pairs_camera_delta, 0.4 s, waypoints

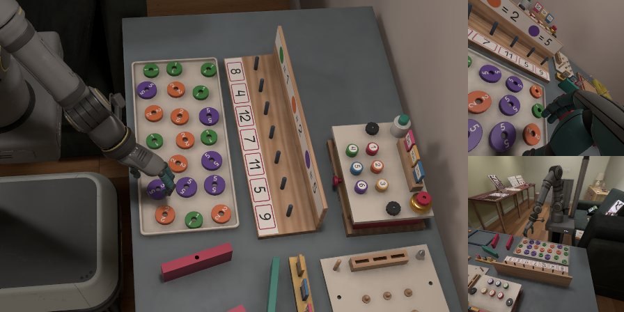R -158 47 1285, -6 51 86, 91 38 -16, 51, tips 13 7 105, 18 71 106, 3 71 105. Base. Camera 1226, 6 -51 -86

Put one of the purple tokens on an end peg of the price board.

position x=+3 y=+11 z=+61 rotation rx=-0.8 ry=+3.7 rz=+6.5 grip=+1 thumb thumb_x=+0 thumb_y=+0 thumb_z=+0 index index_x=+0 index_y=+0 index_z=+0 middle middle_x=+0 middle_y=-1 middle_z=+0 | base forward=+0 left=+0 turn_left=+0.0
